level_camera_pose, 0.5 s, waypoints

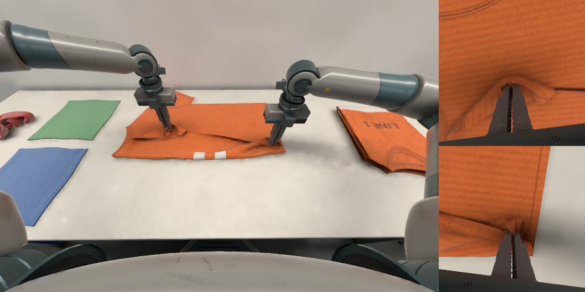R 215 453 375, 0 100 0, 100 0 -1, 4. L -224 444 456, 0 100 0, 100 0 -1, 4. Base. Head 0 52. Camera 1287, 0 79 61, 100 0 0
R554613344500600500600500499004 L444611364500600500600500499004 B500500500 E500500

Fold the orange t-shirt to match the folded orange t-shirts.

R554613342500600500600500499001 L444611363500600500600500499004 B502500500
